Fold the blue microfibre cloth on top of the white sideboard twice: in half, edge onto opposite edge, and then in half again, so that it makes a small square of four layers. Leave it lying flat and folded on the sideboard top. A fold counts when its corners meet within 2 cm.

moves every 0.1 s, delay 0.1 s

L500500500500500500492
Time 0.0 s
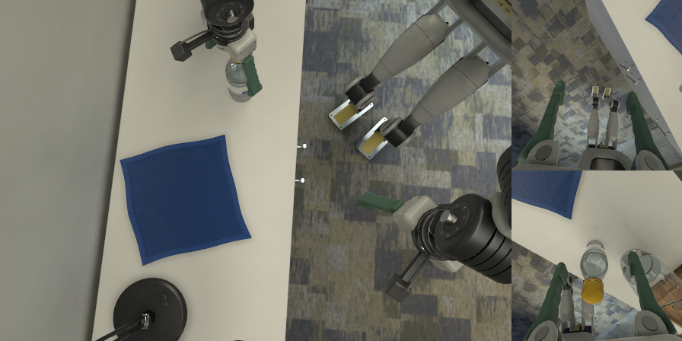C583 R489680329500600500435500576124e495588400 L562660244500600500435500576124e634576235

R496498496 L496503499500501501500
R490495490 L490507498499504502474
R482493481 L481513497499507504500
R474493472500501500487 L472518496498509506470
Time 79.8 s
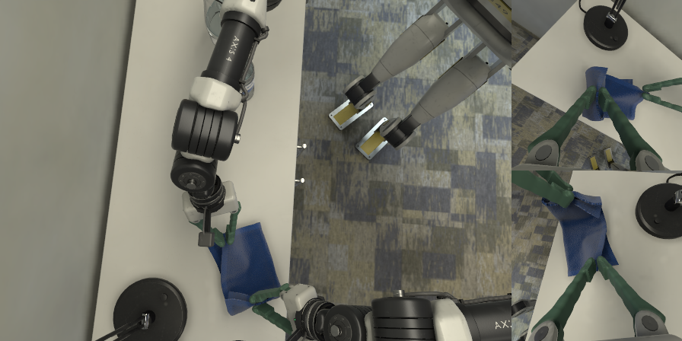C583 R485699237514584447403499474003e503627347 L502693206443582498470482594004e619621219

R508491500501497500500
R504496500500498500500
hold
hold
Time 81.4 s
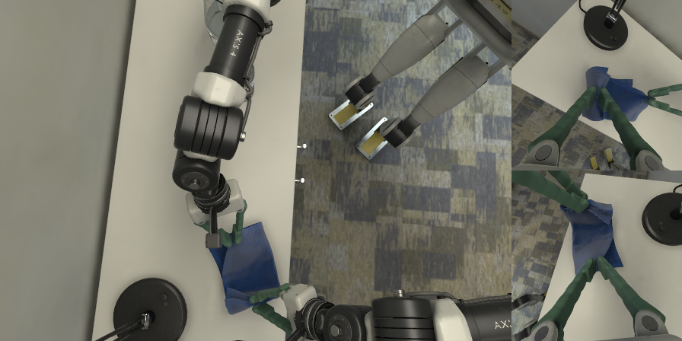C583 R489694237517584448405500469003e504625347 L502693206443582498470482594004e619621219

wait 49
Re499496501
hold
Re499491503
hold
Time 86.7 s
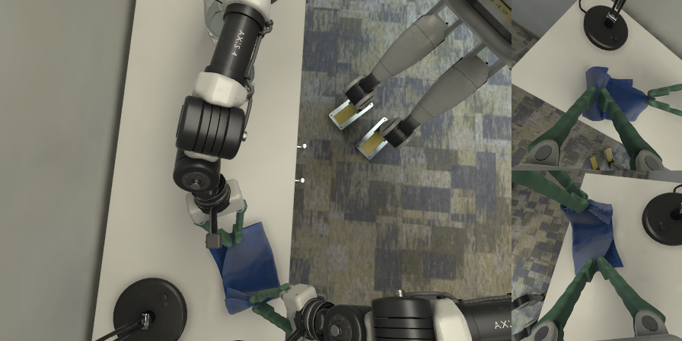C583 R489694237517584448405500469003e504622348 L502693206443582498470482594004e619621219

Re499491503
R499500500
R497499499e501495499 L500499499
R494499497e504497496 L500498499
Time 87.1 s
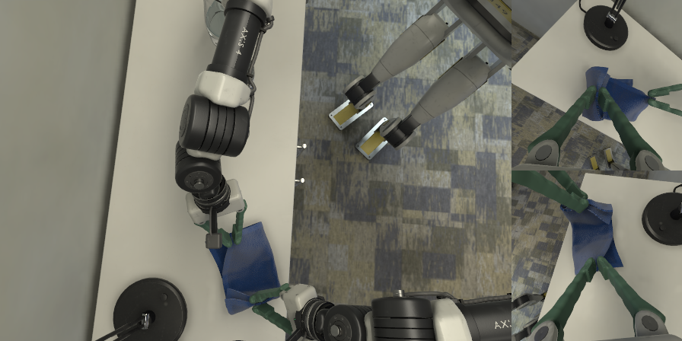C583 R489694237517584448405500469003e504620348 L502693206443582498470482594004e619621219

R491499496 L500499498
R489501496 L500499498
R487505496 L500500497
R488509496 L500500497
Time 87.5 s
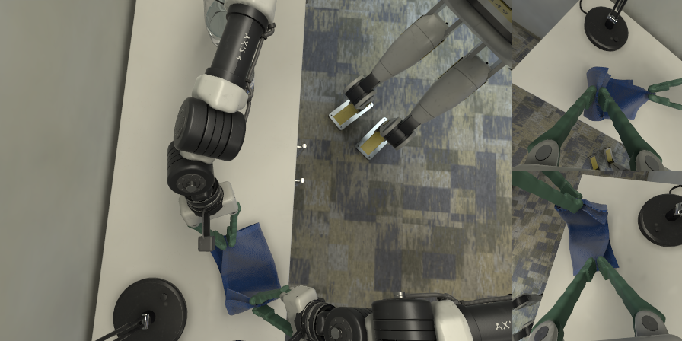C583 R484694236517584448405500469003e507621344 L502692205443582498470482594004e619621219

R490512496
R492514496500499500500 L501500498
R492514497 L501500497
R492514497
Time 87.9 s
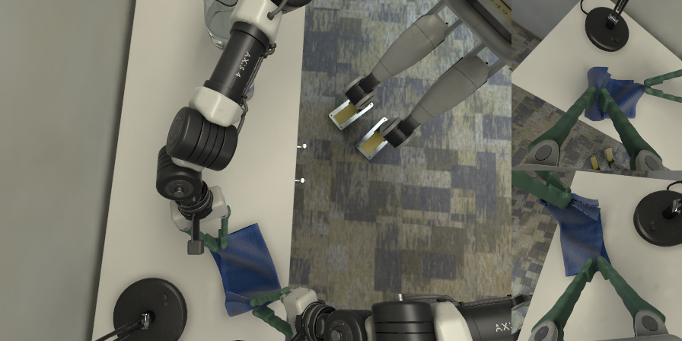C583 R480699234518584448405501469003e510626340 L502693204443582498470482594004e619621219

R493514498 L500500498
R496513498
R496509499500499501500 L500501499
R498506499
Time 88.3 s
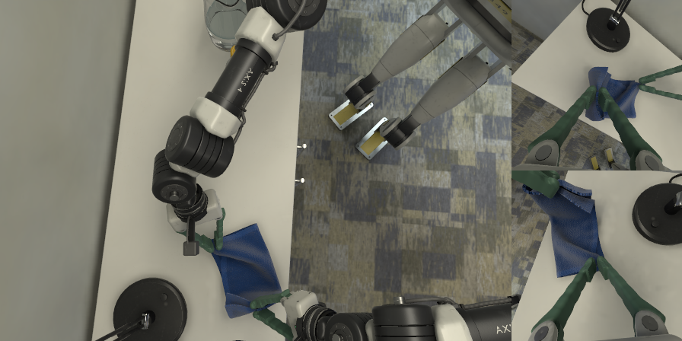C583 R477705233518584448405500468003e514633336 L502693203443582498470482594004e619621219

hold
hold
R500500500
hold
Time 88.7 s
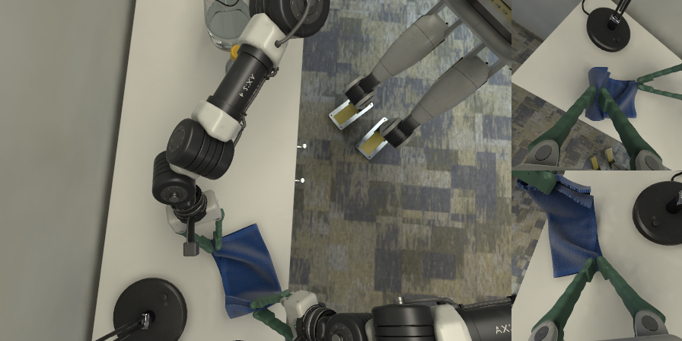C583 R477706233518584448406500467003e514634335 L502693203443582498470482594004e619621219

hold
hold
hold
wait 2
R500503500 L501500498503500501500
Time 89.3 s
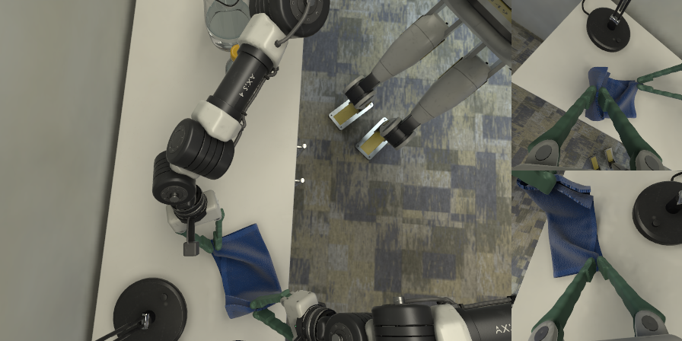C583 R477706233518584448405500467003e514634335 L502693203443582497470482594004e619621219

R500507501500501500500 L502500496506500502500
R500511501500502500500 L503502493510500503500
R500512502500502500500 L503504491513500504500
R501510502 L505506489515500505500
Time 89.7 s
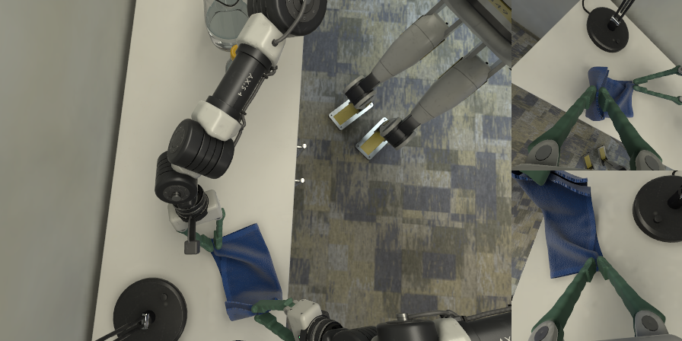C583 R477710234516584448405500469003e513635337 L503694200440579509471468590004e621625217

R501507501500501500500 L505507486516500506500
R501504500 L506510486517501506500
R500502500 L506513486516500505500
L504514486515500505500
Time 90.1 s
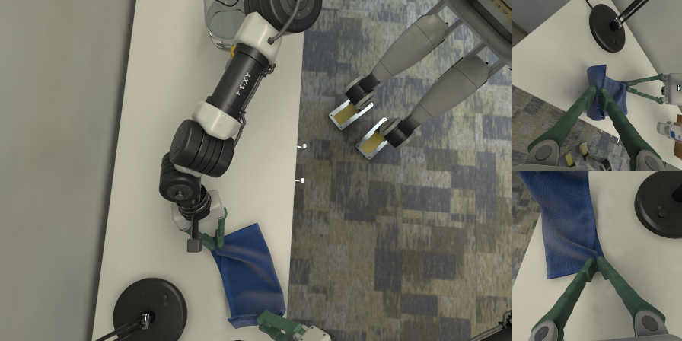C583 R478712234516584448405500470003e512636338 L506698194434570527474445579004e621634217

R500501501 L504515487514500505500
L503515488514500505500e480526513
R500500500 L503514490513499505500e480531517
L502510493510499504500e485530515
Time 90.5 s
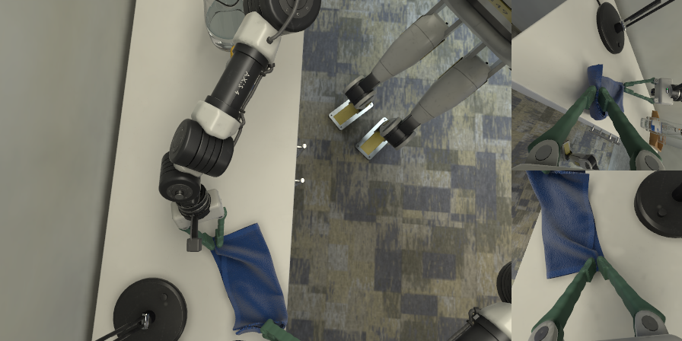C583 R477713234516584448404500470003e511636338 L507703190430560540478430568004e614642221

L502508496507500503500e493524509
Le498514504
hold
hold
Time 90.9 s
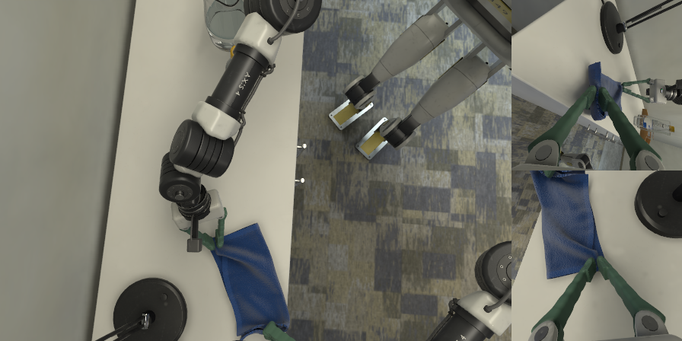C583 R478712234516584448405500470003e512636338 L508706188428554544481424562004e610652226

hold
hold
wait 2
R499500502
R499501503
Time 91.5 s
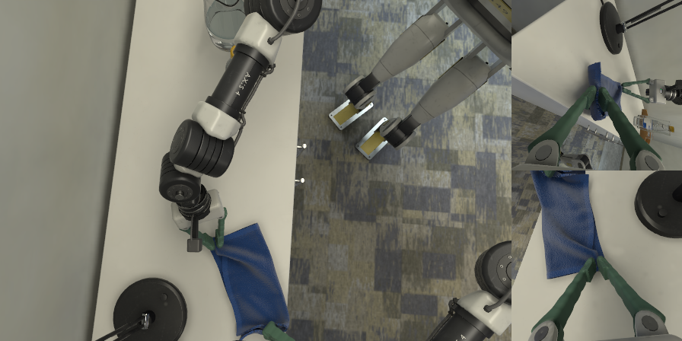C583 R478713234516584448405500470003e512636338 L508706188428554544481424561004e610652226

R498501505
R498500506
R497499506 L500500500
R499500504
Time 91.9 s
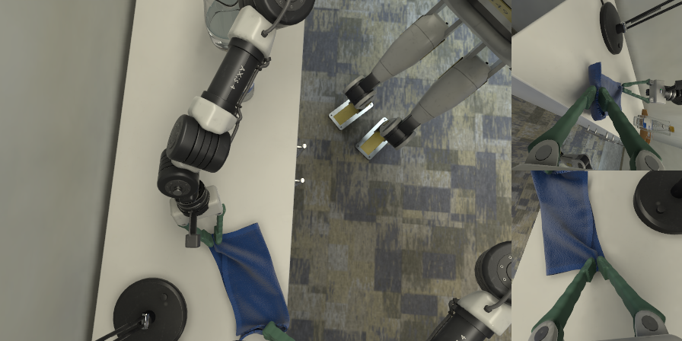C583 R477713236516584448404500470003e509635340 L508706188428554544481424562004e610652226

hold
hold
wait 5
R500498501
R500496500
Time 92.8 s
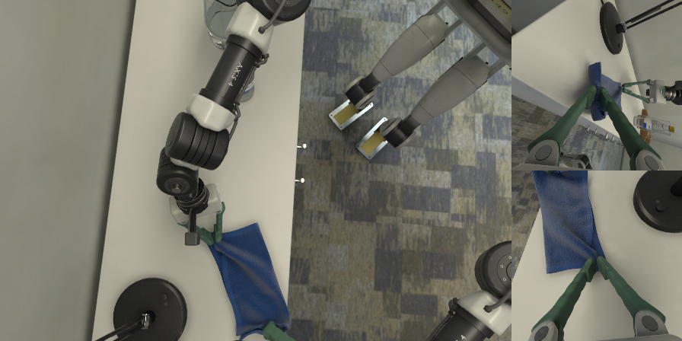C583 R477713237516584448405500470003e508634342 L508706188428554544481424562004e610652226

R500496497
R502499494
R502503495
R501505498
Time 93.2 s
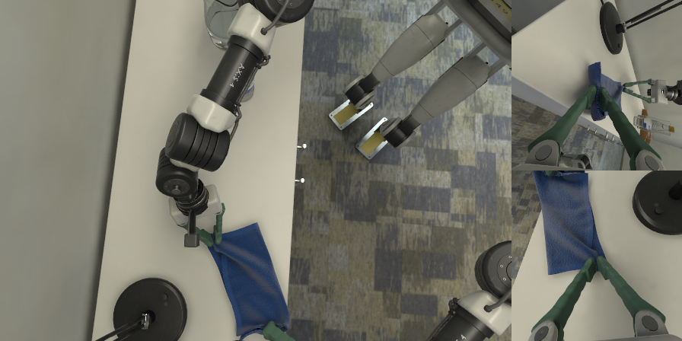C583 R477711236516584448405500470003e509634340 L508706188428554544481424562004e610652226

R499503503 L498501503e503497497
R497500506 L497501506e507493493
R495499510 L496502510e512490488
R495500514 L495503513
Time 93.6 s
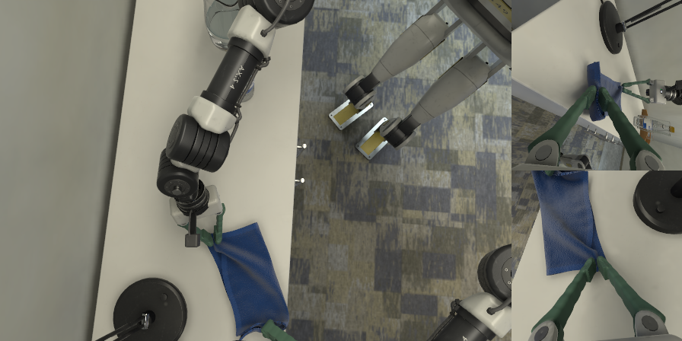C583 R476713236516584448404500470003e509634341 L507706189428553544481423561004e611651224

R493500517 L494503516
R492500518 L493502518
R493500518 L493503518
R493500518 L494504517
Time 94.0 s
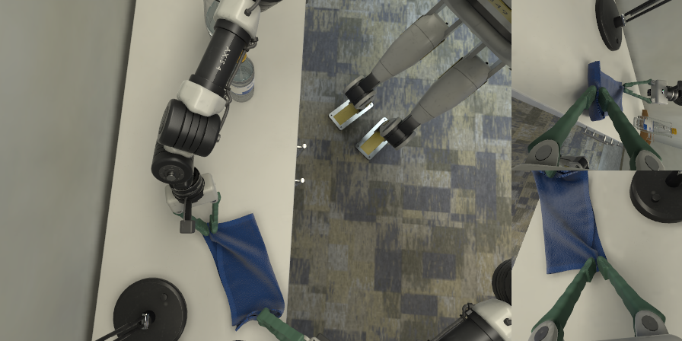C583 R473713244516584448404500470003e500632351 L504708197428554544481424562004e617648219

R493500517 L494504516
R494500515 L494504514
R496500512 L495503511
R496500508 L497502508
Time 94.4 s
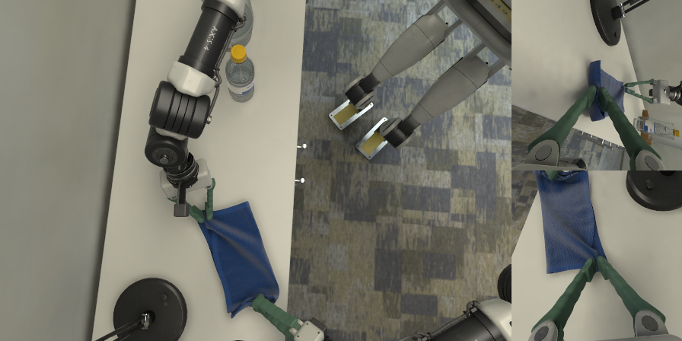C583 R471713250516584448404500470003e496631357 L502709203428554544481424562004e619649218

R498501504
hold
hold
hold
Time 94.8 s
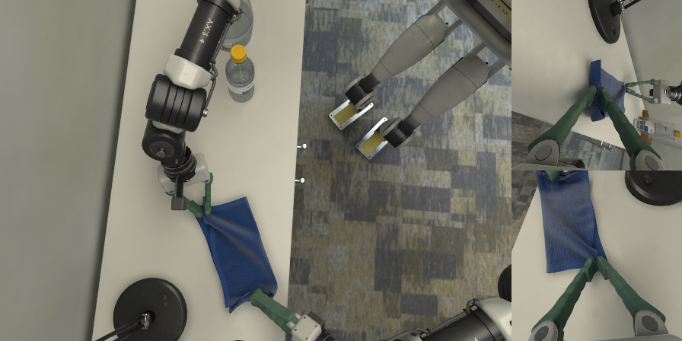C583 R470713253516584448405500470003e495630359 L501710205428554544481424562004e619649218

R500500500
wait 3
L500499499500500500510
L501497497500500500523
L502495494
L503494491500500499524
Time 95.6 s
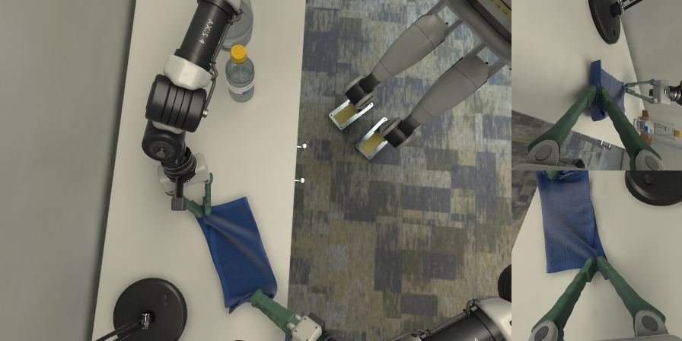C583 R470713253516584448405500470003e495630359 L501709204428554544481424562010e619648218

L504493486497500499500
L505493482493500498504
L502491482489500496500
L496489486485500495500
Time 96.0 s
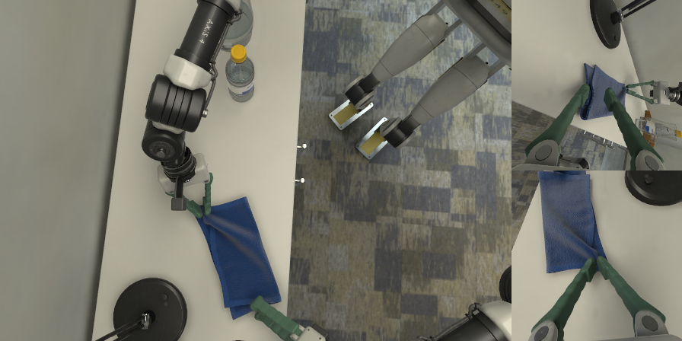C583 R470713253516584448405500470003e495630359 L503706197429558540479429567032e617643219

L491488491483500494500
L488490496483500494500
L487492499483500494500
L486495500483499494500
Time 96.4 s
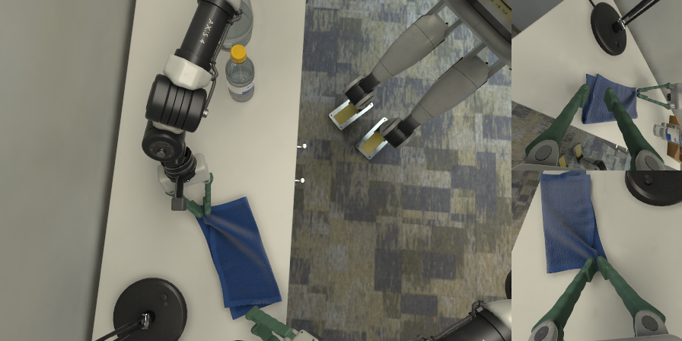C583 R470713253516584448405500470003e495630359 L500702194434570526475446580032e613636222

L485498501482499495500
L485502502483500495500
L486504501484500495500
L486506501485500495500
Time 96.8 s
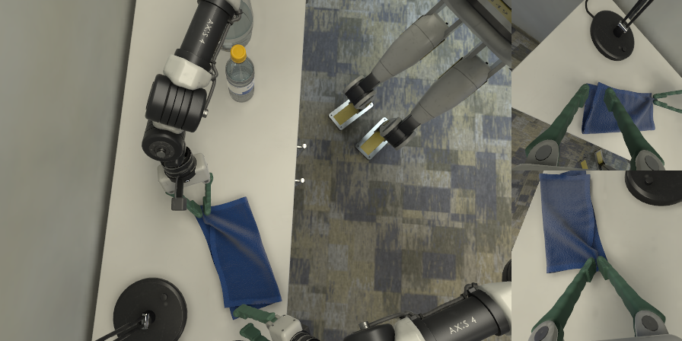C583 R470713253516584448405500470003e495630359 L493701194440580507471470591032e607629228

L489506501488500496500
L493505501492499497500
L497502500496499499500
L499501500
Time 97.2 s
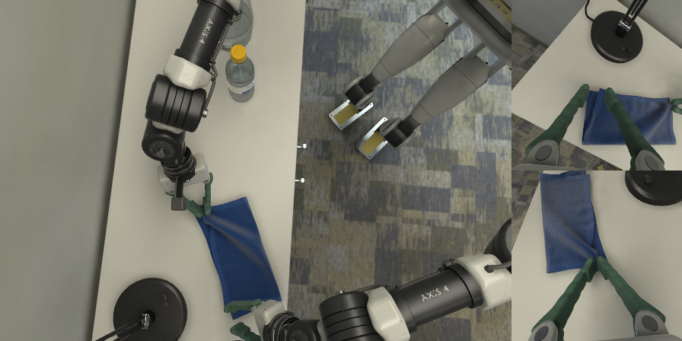C583 R470713253516584448405500470003e495630359 L489703195445583492470489595032e599629235

hold
hold
hold
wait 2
R500496499 L489507508498503499500
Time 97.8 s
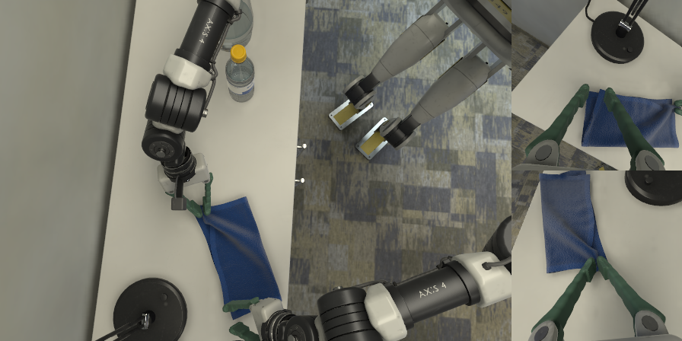C583 R470713253516584448405500470003e495630359 L489703195445583491470490595032e599629236

R500492499 L479513515497506499500e473521532
R499489499 L481516513497506499500e477524530
R499488499 L490515503498504500500
R500488496 L497512499
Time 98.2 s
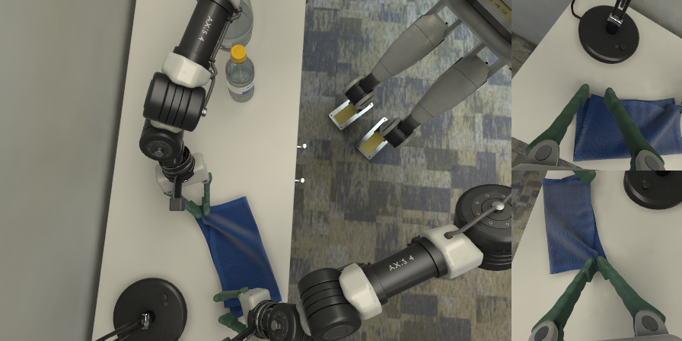C583 R469709252516584448404500470003e496628358 L482710199446584493477494597032e590638247

R500491494 L500509499
R498497494500498500500 L500505500
R497501494500496500500 L499503500500500500493
R497504494 L499501501
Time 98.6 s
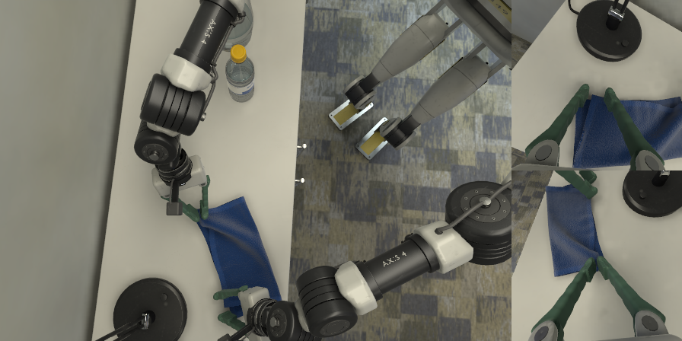C583 R469707250518584448405500468003e499628354 L482712199445583493477494597032e590641248

R497506494 L499501503500500500487
R497509496 L500500503
R498510497 L499500503499500500494
R498509498 L499500504
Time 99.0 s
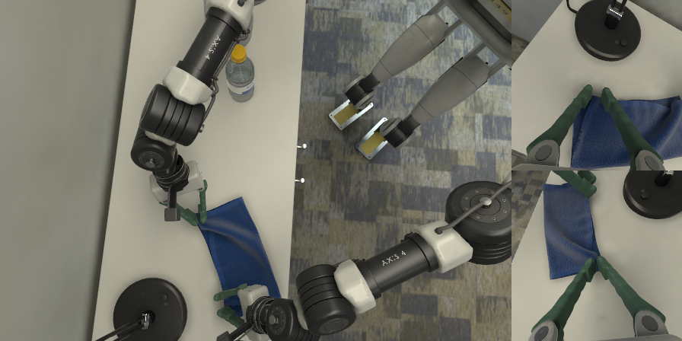C583 R468709248518584449406500467003e501630350 L482712200445583492477494597017e590640247

R499508499 L499500504500500500496
R500505499 L500500503
R500503499 L500501503500500500497
L499500502
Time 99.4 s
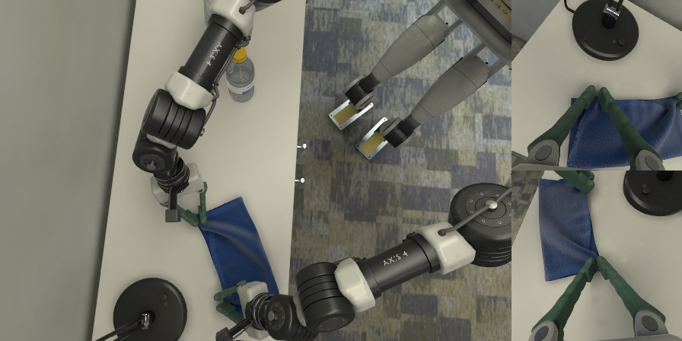C583 R468712247518584449406500467003e502633348 L481713202445583492477494597003e591638246

L499500502
L500501502
hold
hold
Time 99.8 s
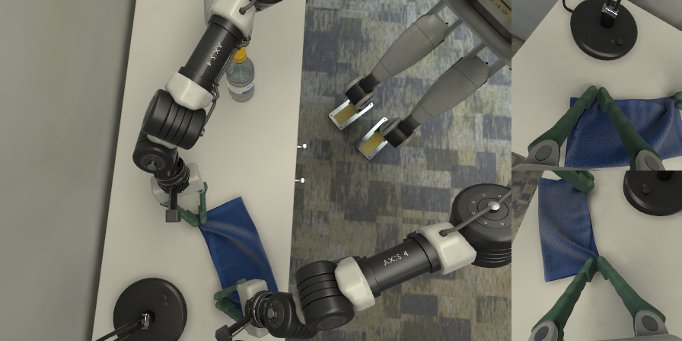C583 R468712247518584448406500467003e502633348 L481713203445583492477494597003e591638246

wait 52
L500499500
hold
hold
hold
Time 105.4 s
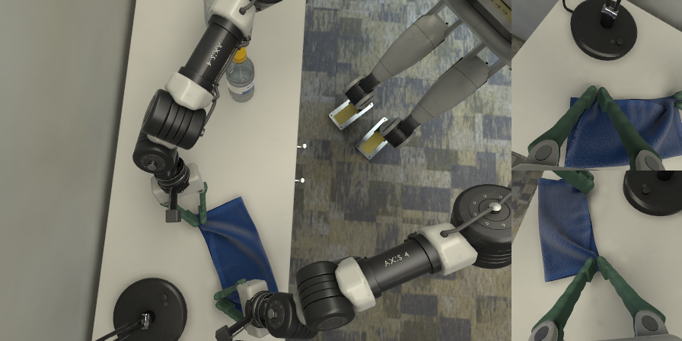C583 R468712247518584448406500467003e502633348 L481712202445583492477494597003e591638246

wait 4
L500498500
L500495500
L500491499
L501490499
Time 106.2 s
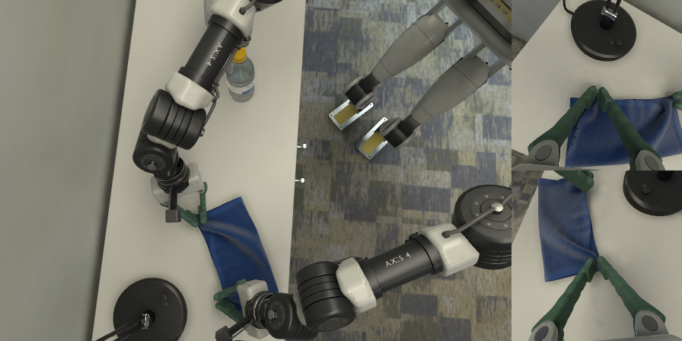C583 R468712247518584448406500467003e502633348 L481710202445583492477494597003e591637246

L502489497
L503490495502499500500
L504492494503497500500
L505495492503496500500
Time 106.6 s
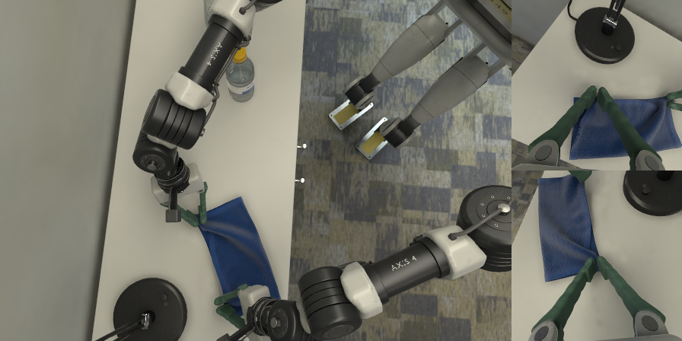C583 R468712247518584448406500467003e502633348 L482706201445583493476492597003e592635245

L506499491503496501500
L506504492503497501500
L505507492
L503508494501499500500
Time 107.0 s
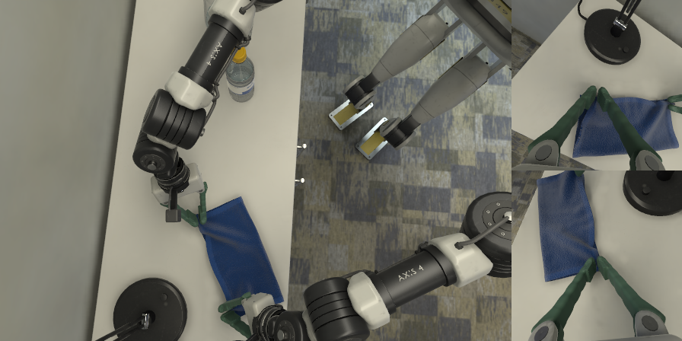C583 R468712247518584448406500467003e502633348 L485707197444583494471488595003e593635243

L501506497
L500504499e502500497
Le503498497
hold
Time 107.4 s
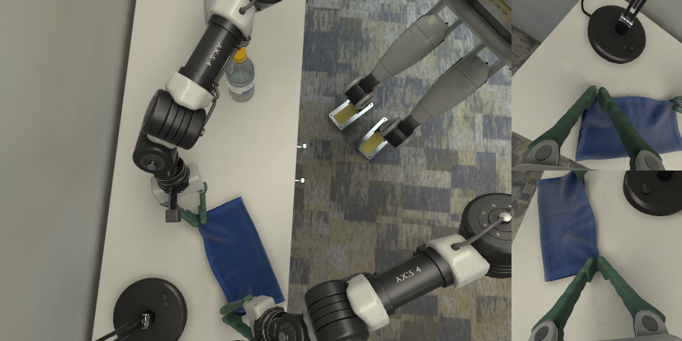C583 R468712247518584448406500467003e502633348 L485709196445583494471488595003e594636242

hold
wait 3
L500500500
hold
hold
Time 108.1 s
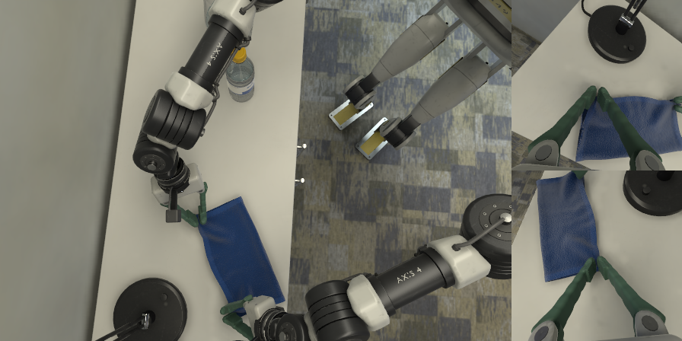C583 R468712247518584448406500467003e502633348 L485709196445583494471488595003e594636242

L500503499
L501506498
L501506499
R500500500500499500511 L500504498500500500514
R498499500 L501502496
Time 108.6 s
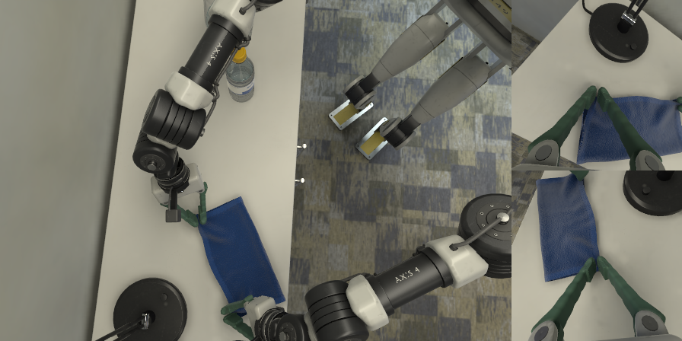C583 R468712247518584448406500467003e502633348 L485711195445583494471488595003e593638243

R495498499500500500522 L502500494499500500531
R494496498 L503497491
R495494497500500500508 L503495491500500500525
R496489499 L502491493
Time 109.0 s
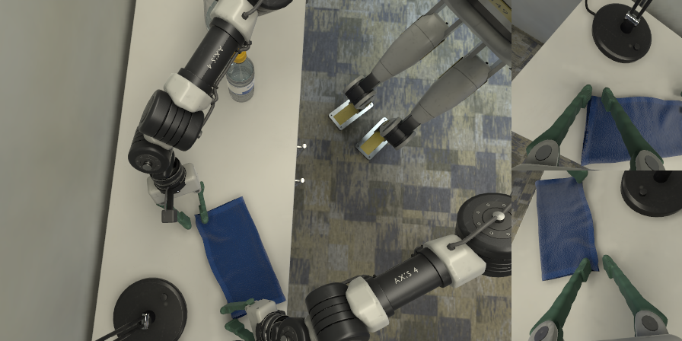C583 R466711247518584449406500467025e504634346 L486711193445583493471488595028e593639243

R496486503 L502487495
R496485507 L505486499500499500500e510481487
R497486511 L509489504499498500500
R498487517 L513490508498497499500
